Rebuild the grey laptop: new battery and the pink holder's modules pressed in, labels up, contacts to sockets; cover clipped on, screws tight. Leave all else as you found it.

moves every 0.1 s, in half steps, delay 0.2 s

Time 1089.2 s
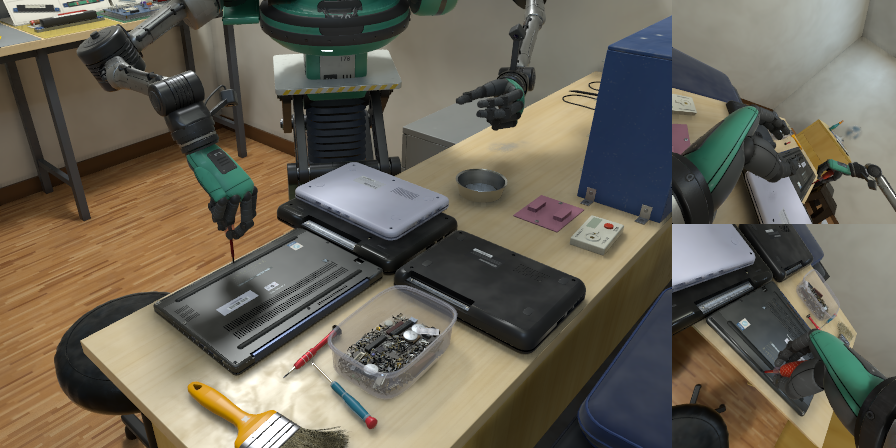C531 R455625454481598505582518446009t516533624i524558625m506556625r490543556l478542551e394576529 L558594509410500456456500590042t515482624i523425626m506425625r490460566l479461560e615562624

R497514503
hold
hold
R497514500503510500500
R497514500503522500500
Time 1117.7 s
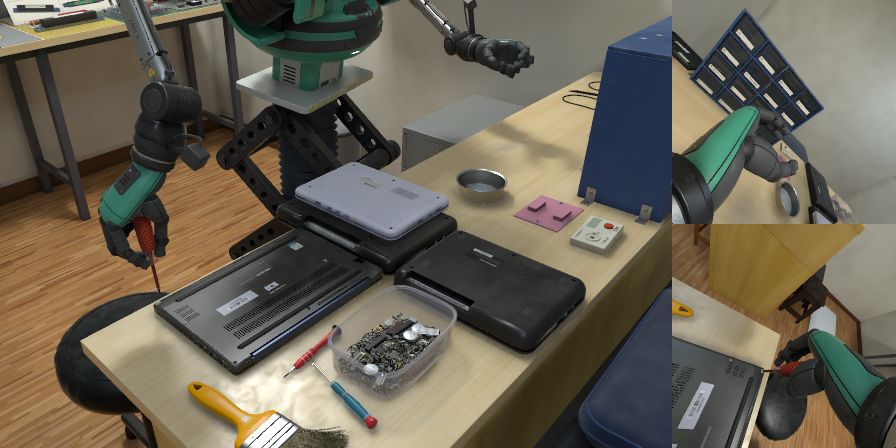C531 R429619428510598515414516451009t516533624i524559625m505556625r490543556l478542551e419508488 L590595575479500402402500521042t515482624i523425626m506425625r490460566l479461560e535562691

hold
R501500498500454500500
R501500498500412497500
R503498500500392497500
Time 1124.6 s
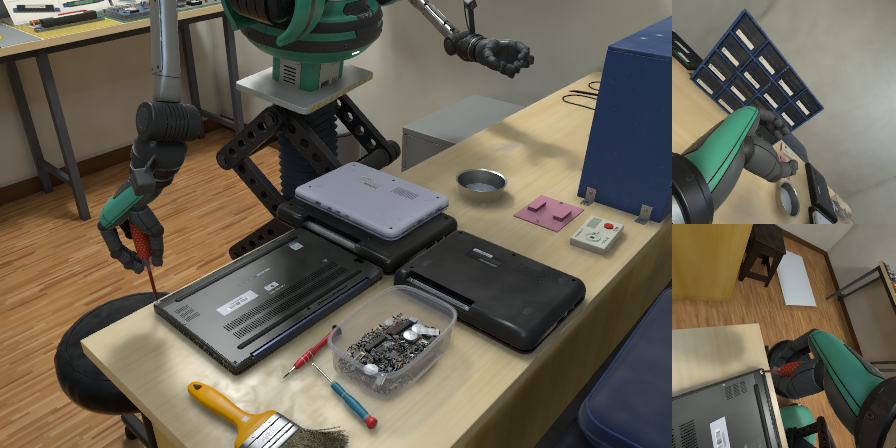C531 R428622429517598507401517500010t515533624i524559625m506556625r490543556l478542551e447500474 L590595575479500402402500521042t515482624i523425626m506425625r490460566l479461560e535562691

hold
R503500500
hold
hold
hold
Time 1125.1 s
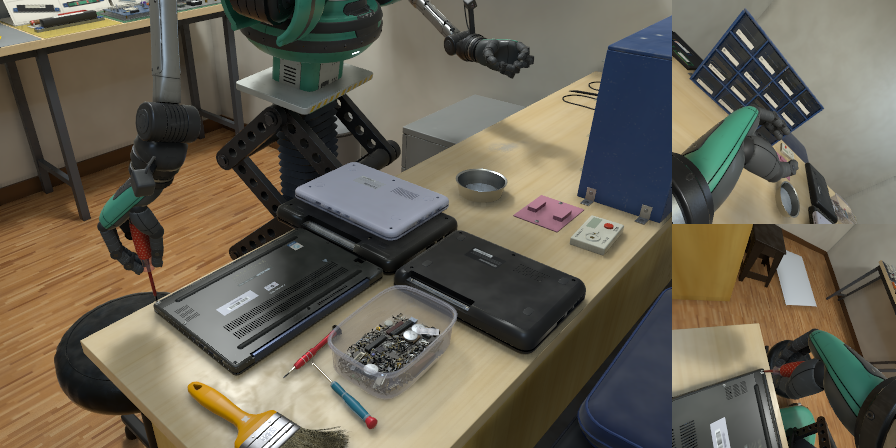C531 R428622429517598507402517500010t515533624i524559625m506556625r490543556l478542551e447500474 L590594575479500402402500521042t515482624i523425626m506425625r490460566l479461560e535562691

R500500500500508500500
R502502501500524500500
R502504501500540500500
R503506503500554500500
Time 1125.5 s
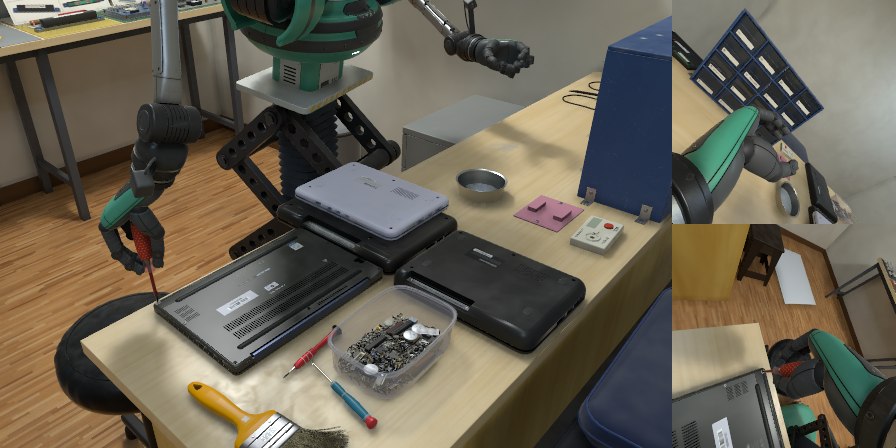C531 R428623429517598506402517504010t515533624i524559625m506556625r490543556l478542551e447501474 L590594575479500402402500521042t515482624i523425626m506425625r490460566l479461560e535562691

R502504501500566500500
R502504501501574498500
R502506501501578498500
R502504501501578498500
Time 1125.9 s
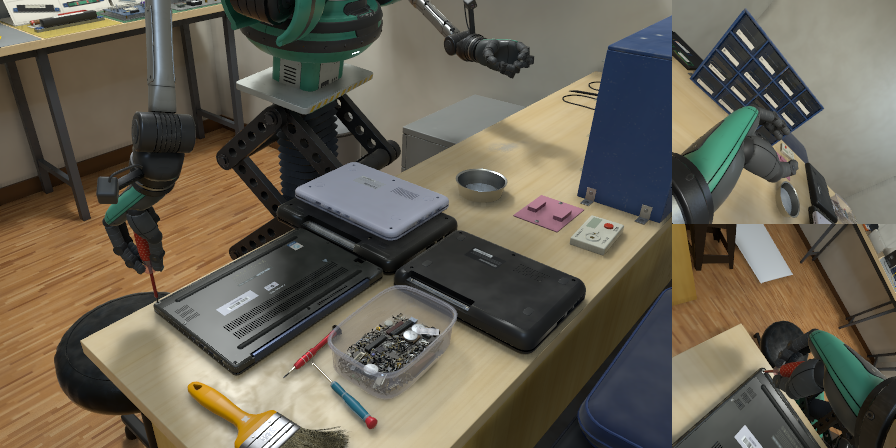C531 R428623429518598498412517544010t515533624i524559625m506556625r490543556l478542551e445504472 L590595575479500402402500521042t515482624i523425626m506425625r490460566l479461560e535562691

R503504500501574498500
R501504498500564500500
R500504500500544500500
R500504500500520500500
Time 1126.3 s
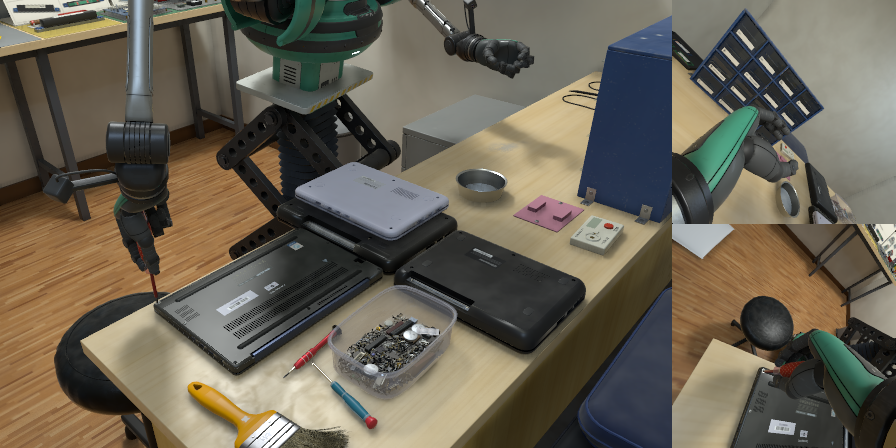C531 R429623429515598489448517583010t515533624i524559625m506556625r490543556l478542551e442508470 L590595575479500402402500521042t515482624i523425626m506425625r490460566l479461560e535562691

Ri498490497
hold
hold
R500502500
R500498500
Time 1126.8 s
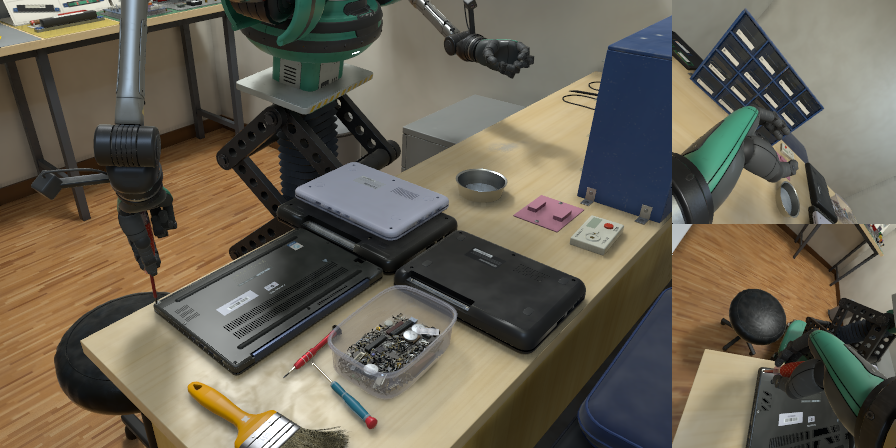C531 R429623429513598487460517590010t515533624i524559626m506556625r490543556l478542551e441510469 L590595575478500402402500522042t515482624i523425626m506425625r490460566l479461560e535562691

hold
R500500503
hold
R500502503
hold
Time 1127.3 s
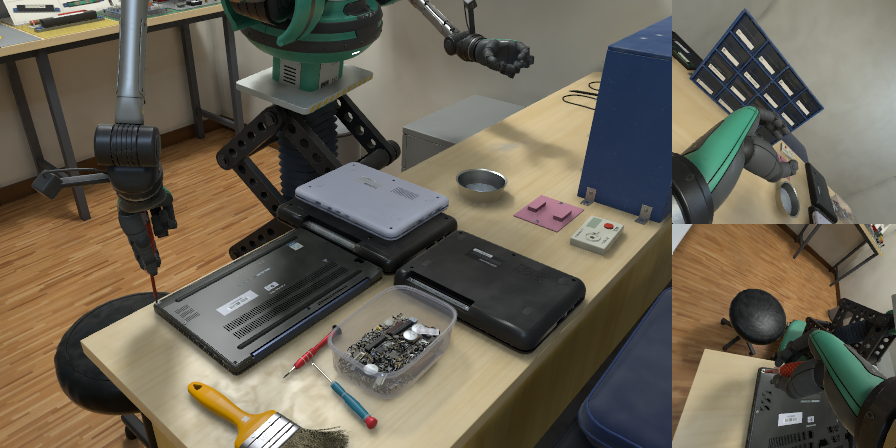C531 R429623429513598487460518590010t515533624i524559626m506556625r490543556l478542551e441510469 L590594575479500402402500521042t515482624i523425626m506425625r490460566l479461560e535562691

hold
hold
R502500501
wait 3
R500500500501508498500
R500502500501524498500
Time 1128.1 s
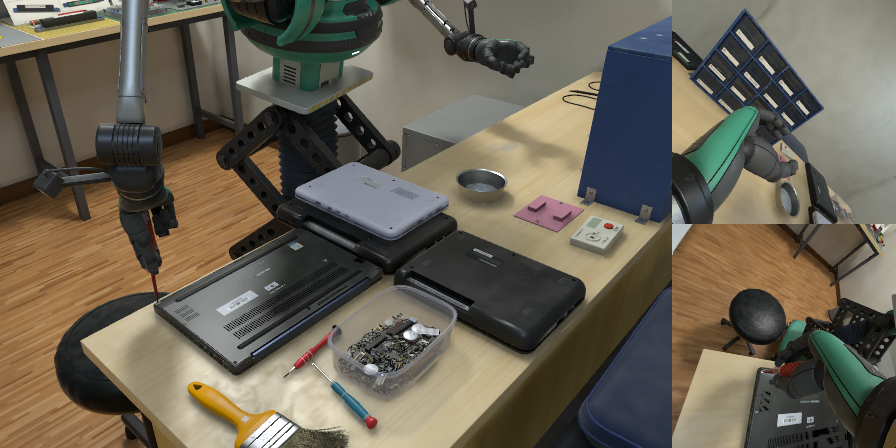C531 R429623430513598487460518590010t515533624i524559626m506556625r490543556l478542551e441509469 L590594575479500402402500521042t515482624i523425626m506425625r490460566l479461560e535562691

R500504500500540500500
R502504501500554500500
R501504498502566501500
R501504498502574501500
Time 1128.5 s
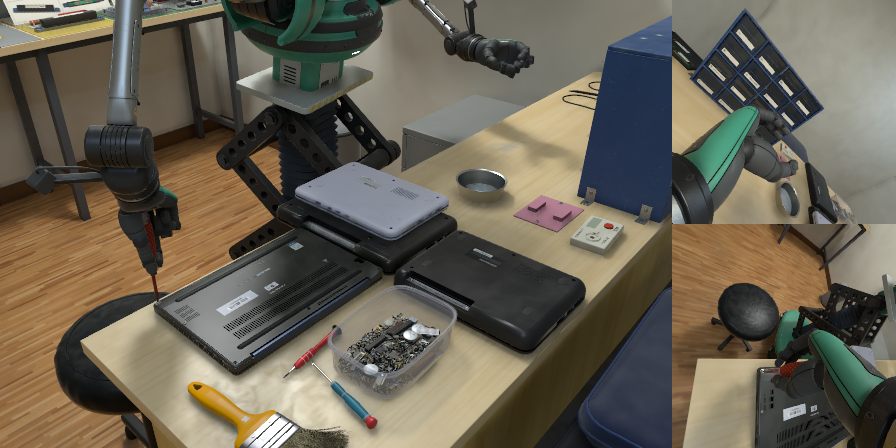C531 R429623430510598484479518596010t515532624i524558626m506556625r490543556l478542551e440510469 L590595575479500402402500521042t515482624i523425626m506425625r490460566l479461560e535562691

R501504498500578500500
R501504498500580500500t503517494
R500504497501576498500
R498504499503564500500
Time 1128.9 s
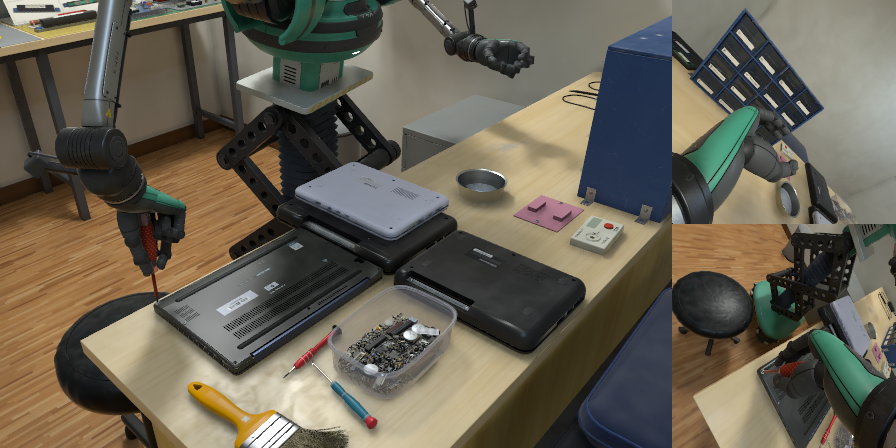C531 R430623429500598481531518593010t515532624i524558626m506556625r490543556l478542551e438512469 L590595575479500402402500521042t515482624i523425626m506425625r490460566l479461560e535562691

R498504499502544501500
R497504500500522500500
hold
hold
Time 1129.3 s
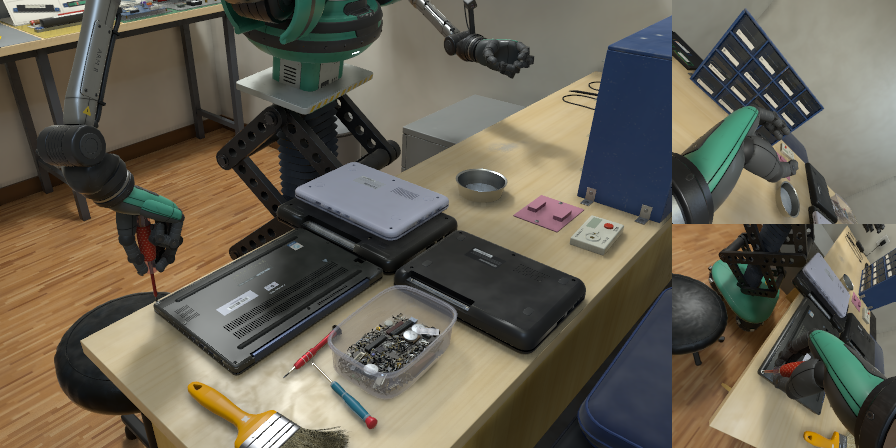C531 R429623429493598483565517574010t516533624i524558626m506556625r490543556l478542551e436512470 L590595575478500402402500522042t515482624i523425626m506425625r490460566l479461560e535562691

R500500500
R500498500
R501498498
hold
R501500498
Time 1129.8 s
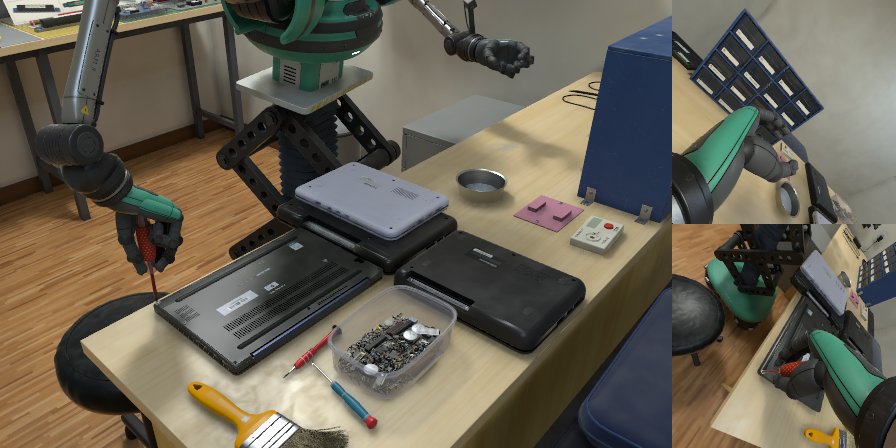C531 R429623429494598483566517573010t516533624i524559626m506556625r490543556l478542551e436512471 L590594575478500402402500522042t515482624i523425626m506425625r490460566l479461560e535562691

R501502498
hold
hold
hold
hold
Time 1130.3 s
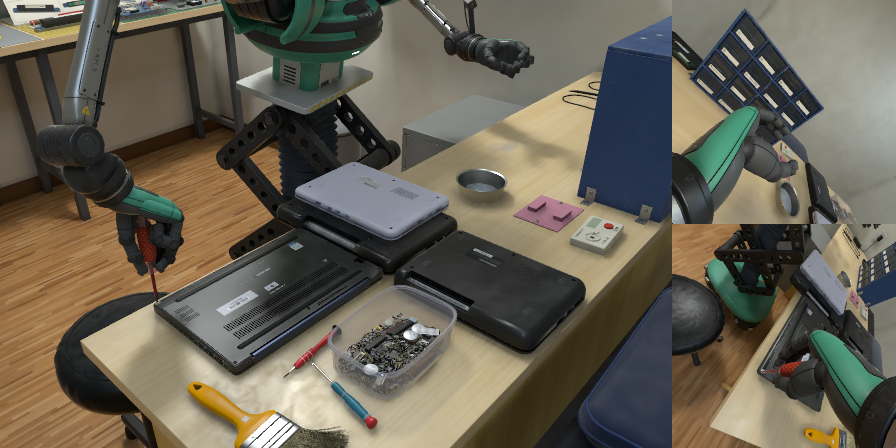C531 R430623429493598483566517573010t516533624i524559626m506556625r490543556l478542551e436512471 L590595575479500402402500521042t515482624i523425626m506425625r490460566l479461560e535562691

hold
R500498497
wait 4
R500500500
R500502500
Rt501516495m500496498
hold
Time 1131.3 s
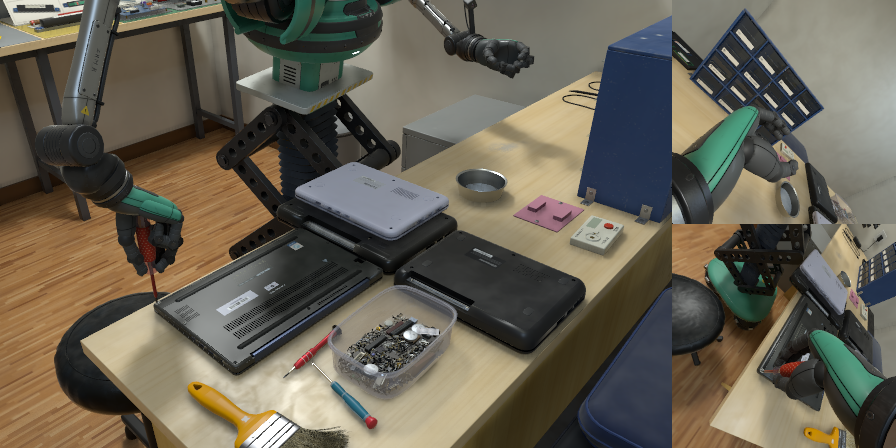C531 R430623428493598483566517573010t516533624i524559626m506556625r490543556l478542551e436512470 L590594575479500402402500521042t515482624i523425626m506425625r490460566l479461560e535562691

hold
hold
R500500500
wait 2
R500498503
R500496503
hold
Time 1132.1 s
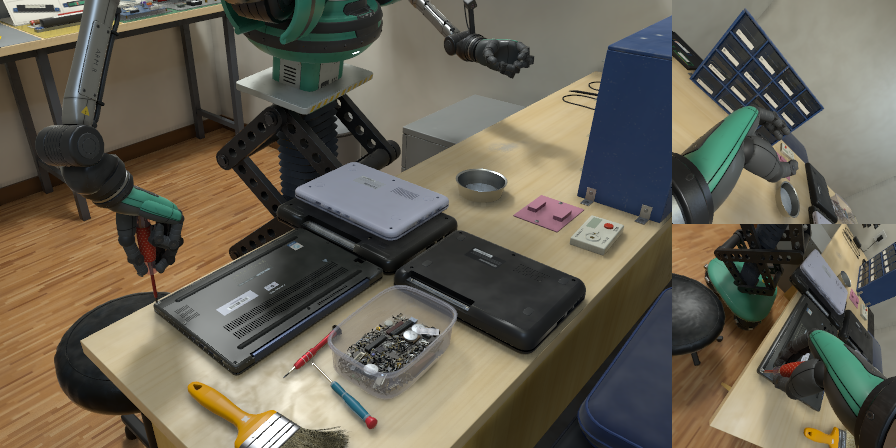C531 R430623428493598483566517573010t516532624i524558626m506556625r490543556l478542551e436512470 L590595575479500402402500521042t515482624i523425626m506425625r490460566l479461560e535562691

hold
R500500500
R500502500
hold
hold
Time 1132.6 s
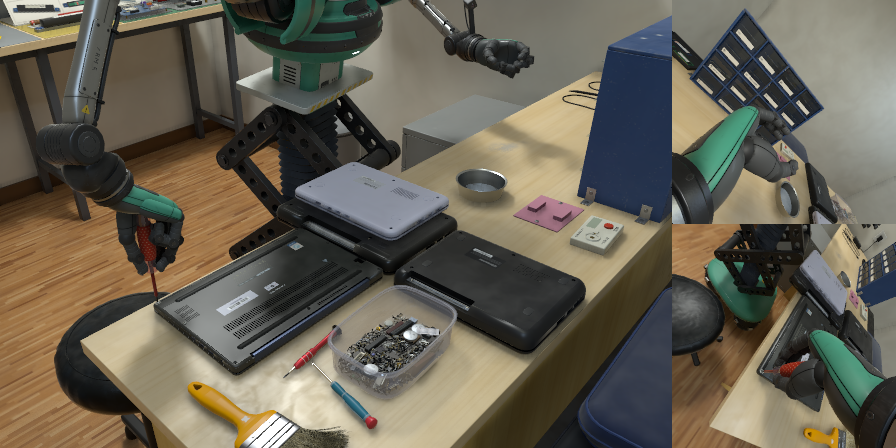C531 R430623429493598483566517573010t516532624i524558626m506556625r490543556l478542551e436512471 L590594575479500402402500521042t515482624i523425626m506425625r490460566l479461560e535562691

hold
R500500500500508500500
R498502499500522500500
R498504499500540500500
R500504497502554501500
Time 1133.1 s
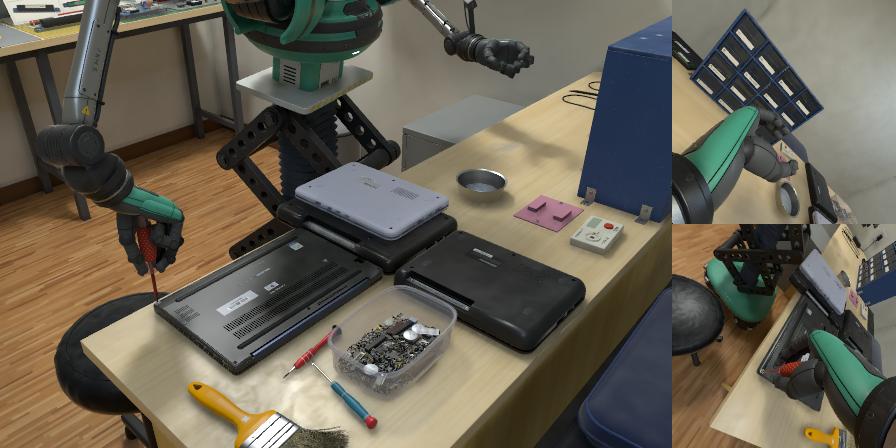C531 R430623429493598483567517572010t516532624i524558626m506556625r490543556l478542551e436512471 L590594575479500402402500521042t515482624i523425626m506425625r490460566l479461560e535562691

R500504497502566501500
R497504497500574500500
R496504499500580500500
R496504499500580500500
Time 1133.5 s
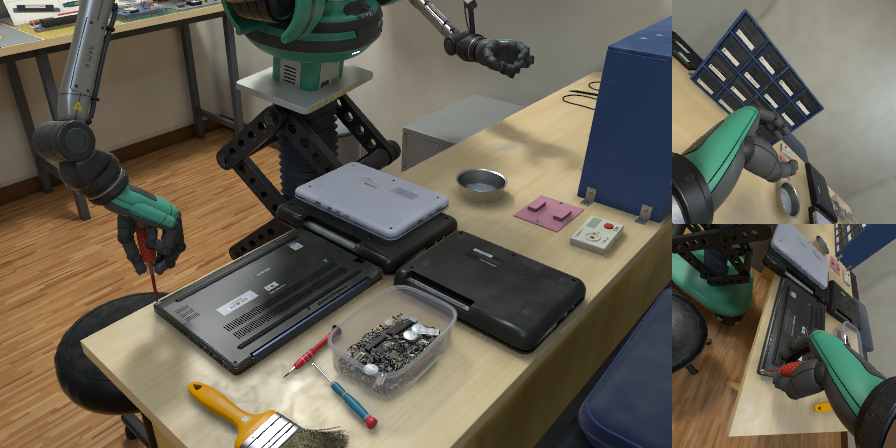C531 R430623428487598487589517543010t516532624i524558626m506556625r490543556l478542551e435510472 L590595575479500402402500521042t515482624i523425626m506425625r490460566l479461560e535562691

R497504500500574500500
R497504500502564501500
R497504500502546501500
R499504502500522500500
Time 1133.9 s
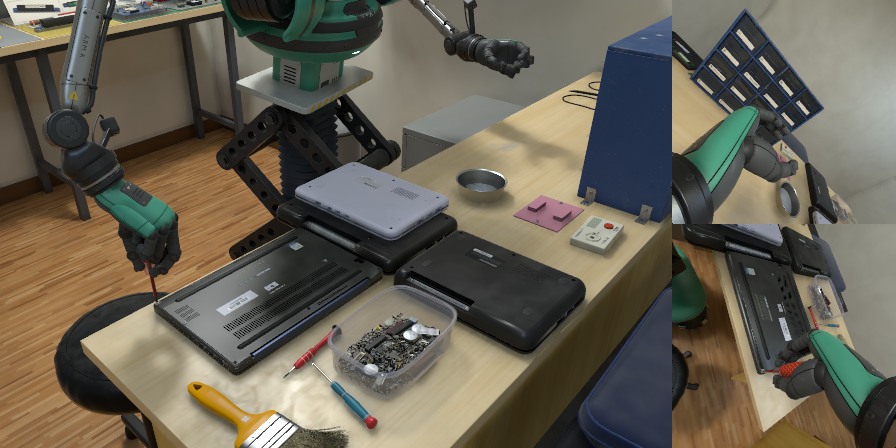C531 R429623428482598495598517489010t515532624i524558626m506556625r490543556l478542551e434506476 L590595575479500402402500521042t515482624i523425626m506425625r490460566l479461560e535562691

hold
hold
R499504502502502501500
R499504502502514501500
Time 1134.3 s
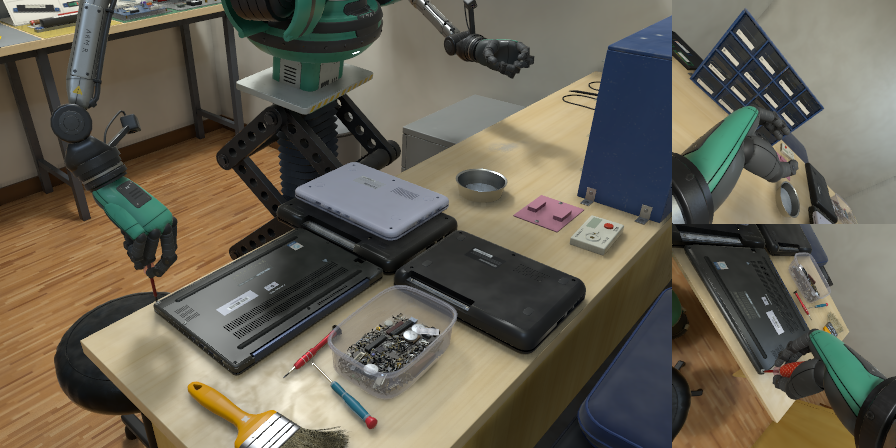C531 R429623428482598499594517469010t515532624i524558626m506556625r490543556l478542551e434505477 L590595575478500402402500522042t515482624i523425626m506425625r490460566l479461560e535562691

R500504500503530500500
R500504500501548498500
R500504500500560500500
R499504502502570501500
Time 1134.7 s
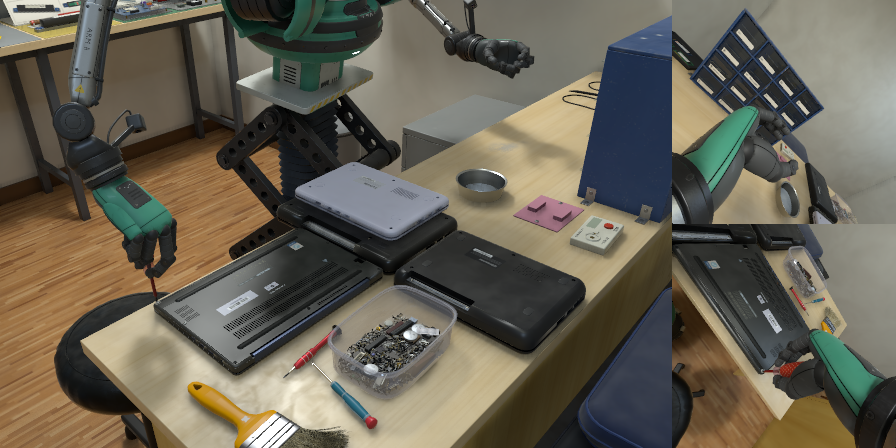C531 R429623428481598501590517460010t515532624i524558626m506556625r490543556l478542551e434504478 L590595575479500402402500521042t515482624i523425626m506425625r490460566l479461560e535562691

R499504502502578501500
R500504500502580501500
R500502500500578500500
R499504502500568500500
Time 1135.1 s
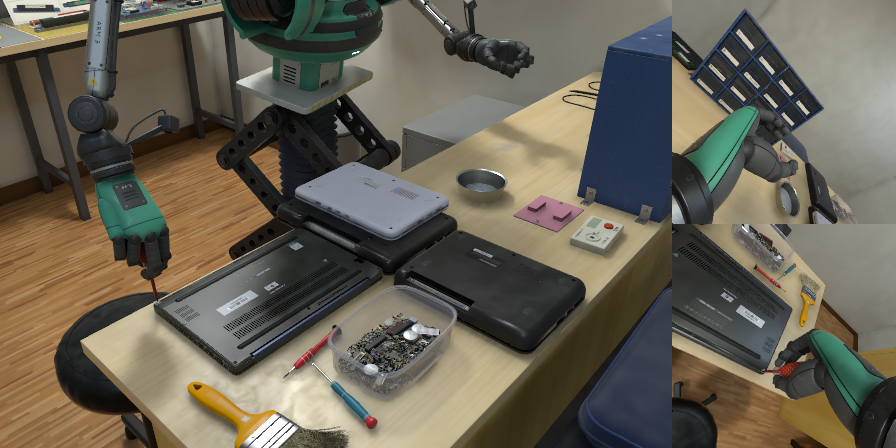C531 R429623428484598510560518422010t515532624i523558626m506556625r490543556l478542551e433501482 L590595575479500402402500521042t515482624i523425626m506425625r490460566l479461560e535562691

R500504503501556498500
R502504501501532498500
R502504501500512500500t503517495i499492497
hold
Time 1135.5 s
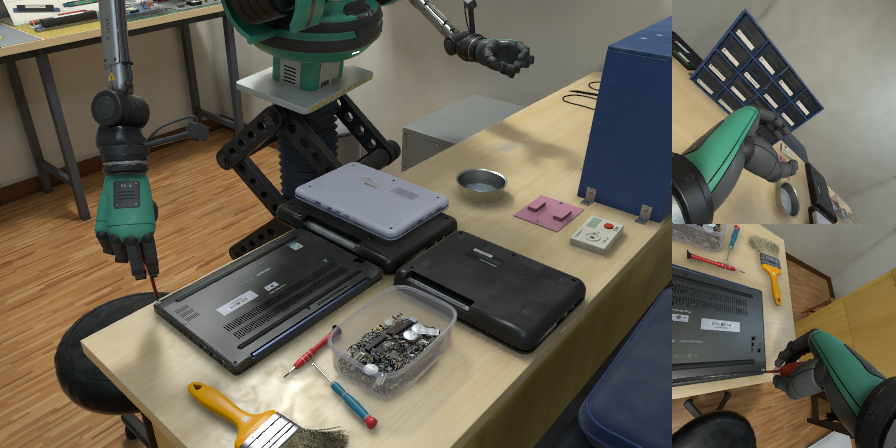C531 R428623428490598516515517403010t515532624i523558626m506556625r490543556l478542551e424501489 L590594575478500402402500522042t515482624i523425626m506425625r490460566l479461560e535562691

hold
R501494498
R501484498501494498500
R503486497498464499500e569468463
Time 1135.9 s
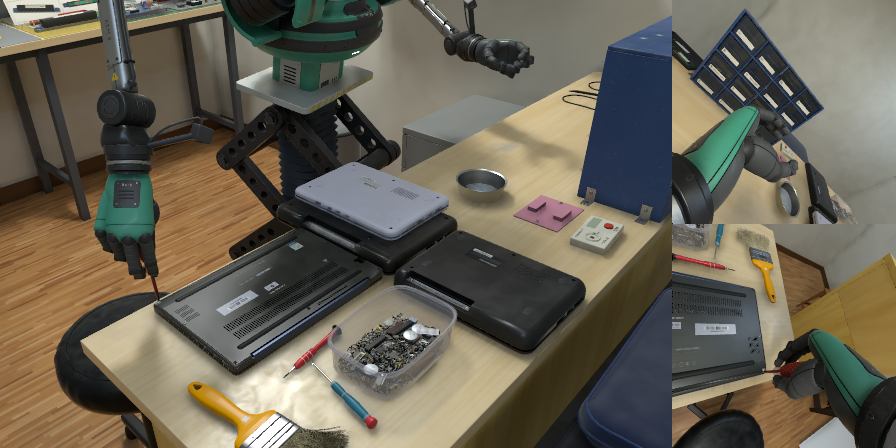C531 R428624428491598516510517402010t516532624i524558625m506556625r490543556l478542551e421503491 L590595575478500402402500522042t515482624i523425626m506425625r490460566l479461560e535562691

R506494499498432499500e558484460
R505498504500410500500
R503500505500396500500
R502500504498388499500
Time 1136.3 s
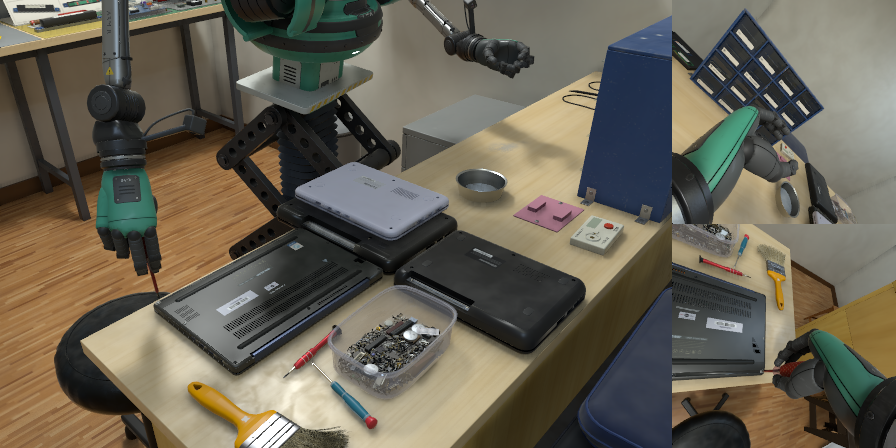C531 R429621428487598513534517407010t516533624i524559626m507556625r490543556l478542551e432498485 L590595575479500402402500521042t515482624i523425626m506425625r490460566l479461560e535562691

R502500504500386497500
R501500506500386497500
R499500504498386499500
R499500504498384499500
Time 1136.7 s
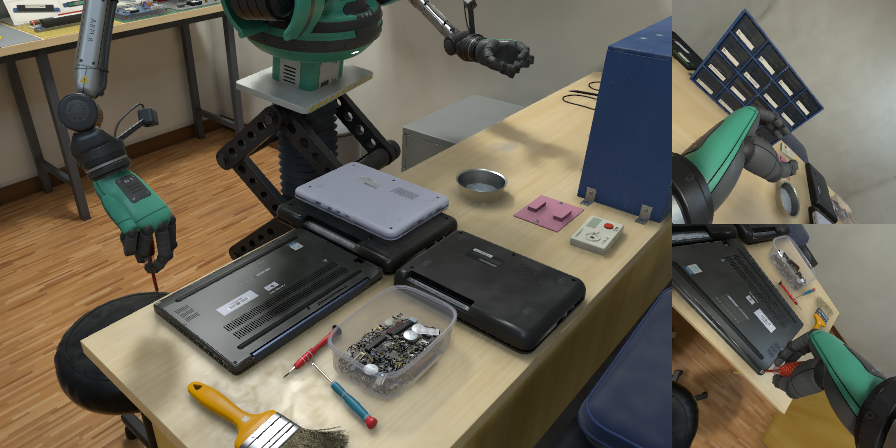C531 R429621428481598501590517459010t516533624i524559626m507556625r490543556l478542551e434502479 L590594575479500402402500521042t515482624i523425626m506425625r490460566l479461560e535562691

R497500503498384499500
R497500503500386500500
R497500500500386500500
R497500500500384500500
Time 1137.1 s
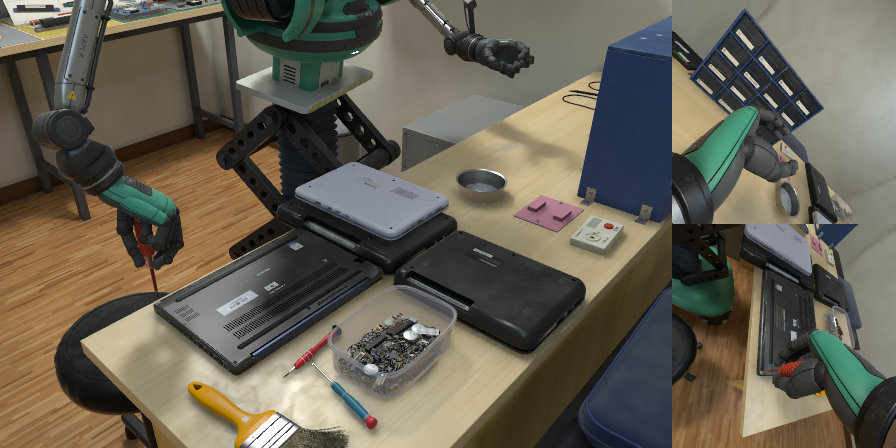C531 R429621429488598487591516539010t516533624i524559626m507556625r490543556l478542551e434508474 L590594575479500402402500521042t515482624i523425626m506425625r490460566l479461560e535562691

R496500499498384499500
R496498499498386499500
R497498497500386500500
R498500496499384502500e525484497
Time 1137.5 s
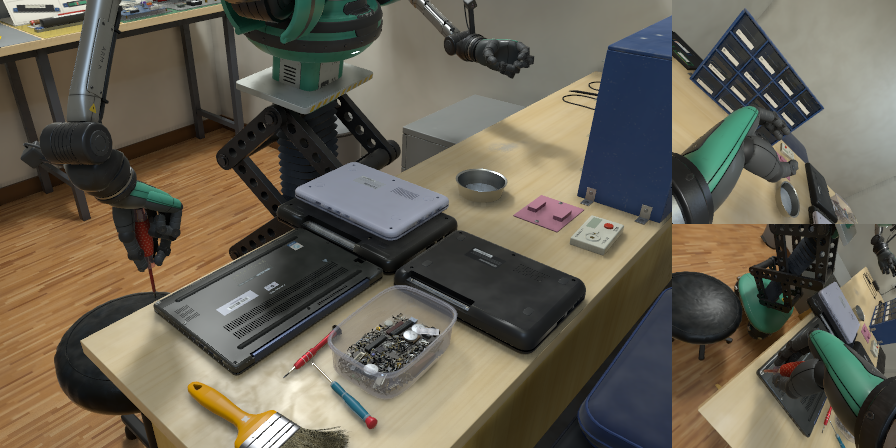C531 R429621429502598482532516594010t516533624i524559626m507556625r490543556l478542551e436512471 L590595575479500402402500521042t515482624i523425626m506425625r490460566l479461560e535562691

R498500496497384500500
R498500496498384499500
R498500496498386499500
R499500494497386500500
